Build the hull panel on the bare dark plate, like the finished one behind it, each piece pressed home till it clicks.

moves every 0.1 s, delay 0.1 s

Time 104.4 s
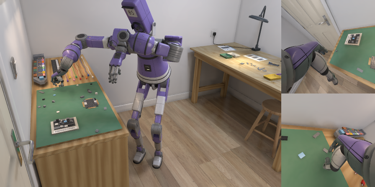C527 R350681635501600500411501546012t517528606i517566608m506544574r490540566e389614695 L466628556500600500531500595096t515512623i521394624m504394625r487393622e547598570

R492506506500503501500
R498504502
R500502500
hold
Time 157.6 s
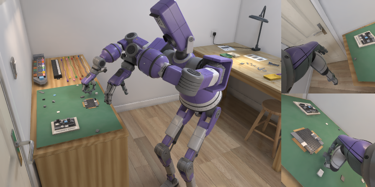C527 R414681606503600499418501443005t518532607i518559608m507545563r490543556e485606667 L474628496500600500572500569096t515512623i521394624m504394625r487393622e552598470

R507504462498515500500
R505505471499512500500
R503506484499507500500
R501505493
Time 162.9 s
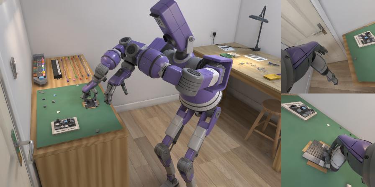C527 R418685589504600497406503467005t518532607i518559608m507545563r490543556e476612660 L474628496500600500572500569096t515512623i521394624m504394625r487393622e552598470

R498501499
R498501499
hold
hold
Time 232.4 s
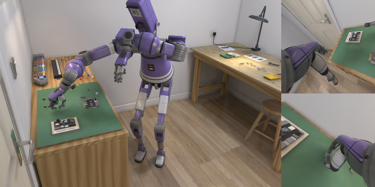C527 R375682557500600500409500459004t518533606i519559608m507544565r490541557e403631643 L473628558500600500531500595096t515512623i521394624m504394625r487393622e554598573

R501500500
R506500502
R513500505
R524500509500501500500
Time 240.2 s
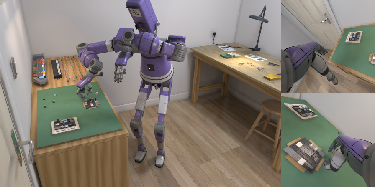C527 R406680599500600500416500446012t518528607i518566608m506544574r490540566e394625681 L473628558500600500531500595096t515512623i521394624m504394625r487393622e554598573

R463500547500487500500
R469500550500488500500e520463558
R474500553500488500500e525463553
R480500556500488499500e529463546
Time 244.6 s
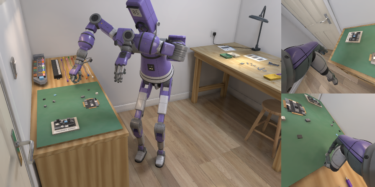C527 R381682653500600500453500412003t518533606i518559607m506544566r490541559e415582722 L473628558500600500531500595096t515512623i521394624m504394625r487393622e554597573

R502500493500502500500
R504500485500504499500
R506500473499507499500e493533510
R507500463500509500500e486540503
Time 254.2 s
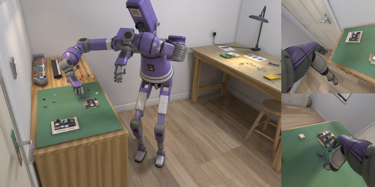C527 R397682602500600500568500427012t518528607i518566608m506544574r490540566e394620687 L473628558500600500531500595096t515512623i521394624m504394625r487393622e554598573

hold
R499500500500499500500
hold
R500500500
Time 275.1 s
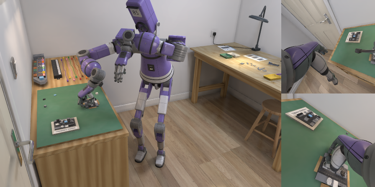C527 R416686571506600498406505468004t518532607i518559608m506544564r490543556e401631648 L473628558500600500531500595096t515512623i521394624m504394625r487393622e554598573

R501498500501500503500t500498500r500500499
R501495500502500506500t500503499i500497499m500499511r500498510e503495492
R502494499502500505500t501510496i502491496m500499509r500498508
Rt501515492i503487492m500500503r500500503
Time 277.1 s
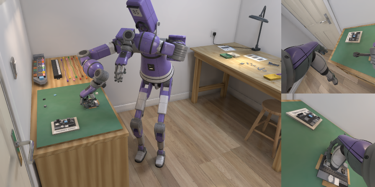C527 R417686572499600497405498468000t518539604i521550604m507544568r490541560e402631646 L473628559500600500531500595096t515512623i521394624m504394625r487393622e554598573

R501518503t502515493m500500498
R501507504t502511496i502491497m500500501r500499501
R501497504t500499501i499502502m499500509r500498508
R499496503t501505498i501497499m500500506r500498506
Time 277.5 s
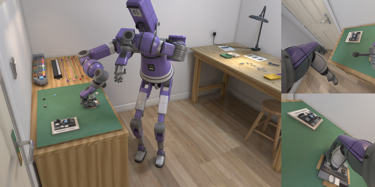C527 R418686572500600499405500468000t518540605i520551606m507544566r490542559e403631645 L473628558500600500531500595096t515512623i521394624m504394625r487393622e554598573

R498499501t502511494i502490495m500500501r500500501
R498506500t502514492i502487492m500500497r500500497
R499512500i502488492m500500497r500500497
R500516500t502514492i502488492m500500497r500500497
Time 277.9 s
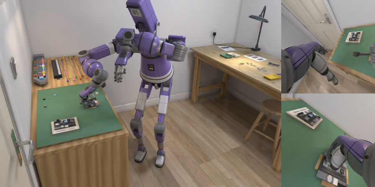C527 R417686572500600500405500468000t518540605i520550606m506544569r490540561e402631645 L473628559500600500531500595096t515512623i521394624m504394625r487393622e554597573

R500520500i502488493m500500497
R500521500m500500497r500501497e502504498
Rm500500497
Rm500500497r500501498
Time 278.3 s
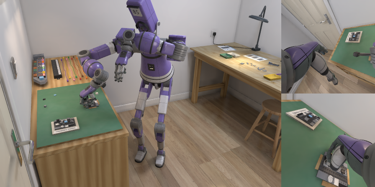C527 R417686572499600498405499468000t518540604i520550605m507544566r490541558e402631646 L474628559500600500531500595096t515512623i521394624m504394625r487393622e554597573

Rm500501498r500501498
R500518500r500501499
R500507500t501510496i501493497m500500502r500500502
R500496500t500502500i499502501m500500504r500499505
R499492501t500491503i498514503m500499509r500499505
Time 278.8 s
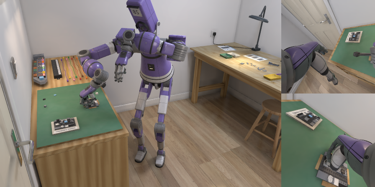C527 R417686572500600498405499468000t518540604i520550605m507544564r490542557e402631646 L473628559500600500531500595096t515512623i521394624m504394625r487393622e554598573

R496490502t500488502i498515502m500499509r500499506
R487490506500501500500r500499505
R477491508i499505500r500499504
R464493513500502500500
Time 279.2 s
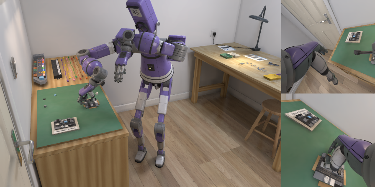C527 R415682573500600500405500468010t517530606i518564608m507543574r490541564e401629647 L473628558500600500531500595096t515512623i521394624m504394625r487393622e554597573

R454495517e488489529
R447498520500502500500e488488534
R445499521500503500500
R445500521
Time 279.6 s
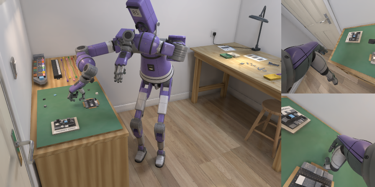C527 R397680579500600500404500471012t518528606i517566608m507543574r490540566e396625659 L473628558500600500531500595096t515512623i521394624m504394625r487393622e554598573

R444501521500502500500
R444500521500503500500
R443500522
R444500522500502501500
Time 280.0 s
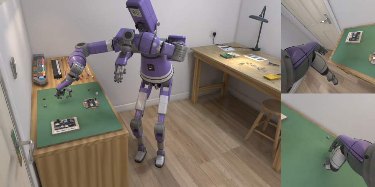C527 R374680588501600500403501474012t518528606i517566608m507543574r490540566e394623670 L473628558500600500531500595096t515512623i521394624m504394625r487393622e554598573

R445500521500503501500
R446501520e499494506
R453503518499502500500
R463504514
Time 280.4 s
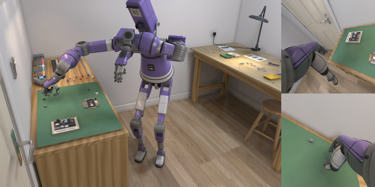C527 R351681596501600501403501477012t518528606i517566608m507543574r490540566e393622675 L473628558500600500531500595096t515512623i521394624m504394625r487393622e554598573

R474506511500501501500
R486506505500501501500
R494505501
hold
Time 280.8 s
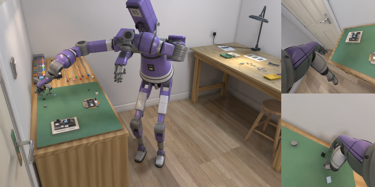C527 R339682601501600500402501479012t518528606i517566608m507543574r490540566e393622675 L473628558500600500531500595096t515512623i521394624m504394625r487393622e554598573

R500501500
hold
hold
hold
R499506495500499500500
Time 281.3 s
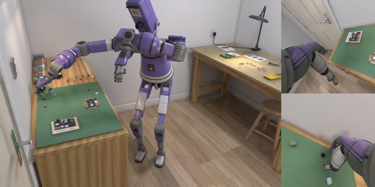C527 R339683601500600500402500479012t518528606i517566608m507543574r490540566e394622674 L473628558500600500531500595096t515512623i521394624m504394625r487393622e554598573

R498511491
R499513493
R499510497
R500507500
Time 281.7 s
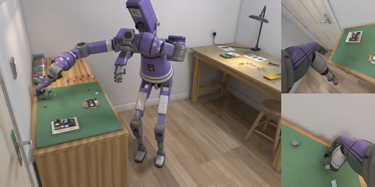C527 R338687598500600500402500478012t518528606i517566608m507543574r490540566e394624671 L473628558500600500531500595096t515512623i521394624m504394625r487393622e554598573

R500505500
hold
hold
Rt500503500i500498501
Rt500505500i500496501
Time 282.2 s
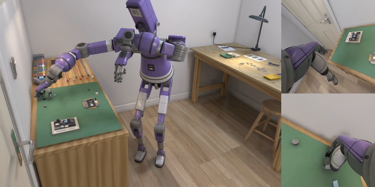C527 R338689598500600500402500478012t518528606i517566607m507543574r490540566e394624671 L473628558500600500531500595096t515512623i521394624m504394625r487393622e554598573

Ri501496501
Ri501495500
Ri501495500
Rt500501500i500495500
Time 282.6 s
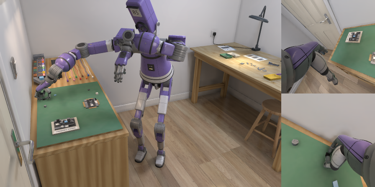C527 R338689598500600500402500478005t518533606i518562608m507543574r490540566e394624671 L473628558500600500531500595096t515512623i521394624m504394625r487393622e554598573

Rt500498500i499500500
Rt500501499i500498499m500500499r500500499
Rt501503498i501497498m500500497r500500497
Ri501496498
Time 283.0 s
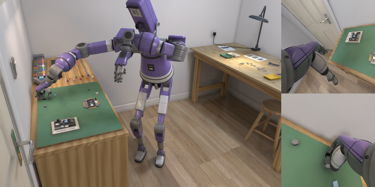C527 R338689598500600500402500478005t517532606i518559607m507543574r490540566e394624671 L473628558500600500531500595096t515512623i521394624m504394625r487393622e554598573

Rt500504498i501495498m500500497r500500497
R500501500m500500497r500500497
Rt500505498m500500497
R500497500m500500497r500500497
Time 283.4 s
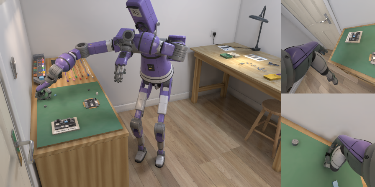C527 R338689598500600500402500478004t518533606i519559607m507543570r490540562e394624671 L473628558500600500531500595096t515512623i521394624m504394625r487393622e554598573

R500493500
R500485500i501494498m500500497r500501497
R500481500
R500486500m500500497r500501498
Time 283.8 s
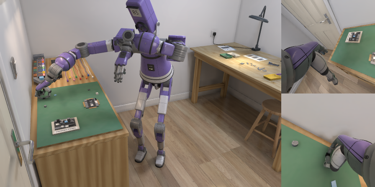C527 R338686598500600500402500478004t518533607i519559608m507543567r490540559e394624671 L473628558500600500531500595096t515512623i521394624m504394625r487393622e554598573

hold
hold
Rm500501499r500501499
R501500500
R505499499500499500500
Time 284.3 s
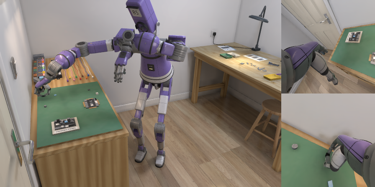C527 R338682598500600500402500478004t518533607i519559608m507544564r490542556e394623672 L473628558500600500531500595096t515512623i521394624m504394625r487393622e554598573

R511498496
R523498493500499500500
R535499489500498500500
R546499485499497500500
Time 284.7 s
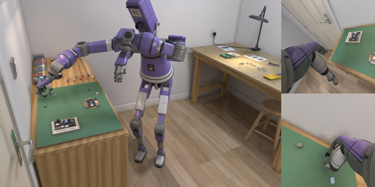C527 R343682597500600500403500477004t518533607i519559608m507544563r490542556e394622673 L473628558500600500531500595096t515512623i521394624m504394625r487393622e554598573

R553499483499497499500
R557500482499497499500e500498493
R558500481499497499500e501501489
R558500481499497499500e502504484
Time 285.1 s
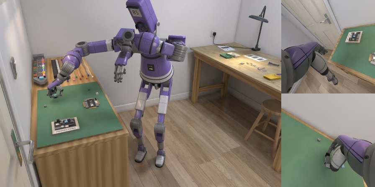C527 R364681590500600499404500473004t518533607i519559608m507544563r490542556e394622673 L473628558500600500531500595096t515512623i521394624m504394625r487393622e554598573

R558501482499497499500e503506480
R558501482499497499500e503505478
R558500481499497499500
R557501482500497499500
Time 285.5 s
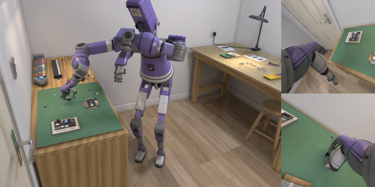C527 R388681583501600497405500469004t518533607i519559608m507544563r490542556e395624666 L473628558500600500531500595096t515512623i521394624m504394625r487393622e554597573

R552501483499497500500
R544503486
R533504490
R518505494500499499500e505502487
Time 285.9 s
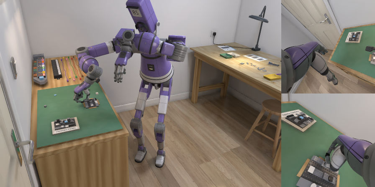C527 R410682576501600495406499466004t518533607i519559608m507544563r490542556e398628654 L473628558500600500531500595096t515512623i521394624m504394625r487393622e554598573

R508505497
hold
R501501500
hold
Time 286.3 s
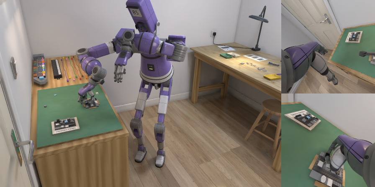C527 R415684575502600495406500465004t518533607i519559608m507544563r490542556e399629651 L473628558500600500531500595096t515512623i521394624m504394625r487393622e554598573

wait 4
R500502500500500501500
R500504500499500502500
R500504500
R500503500500500501500
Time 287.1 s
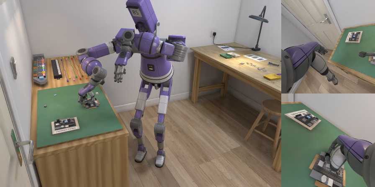C527 R415684575501600495406499465004t518533607i519559608m507544563r490542556e400629651 L473628558500600500531500595096t515512623i521394624m504394625r487393622e554598573

hold
hold
R499501500
R498501499
hold
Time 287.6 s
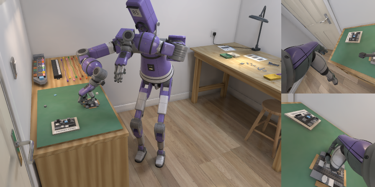C527 R415685575500600495406498465004t518533607i519559608m507544563r490542556e400630651 L473628558500600500531500595096t515512623i521394624m504394625r487393622e554598573

R498501499
hold
hold
hold
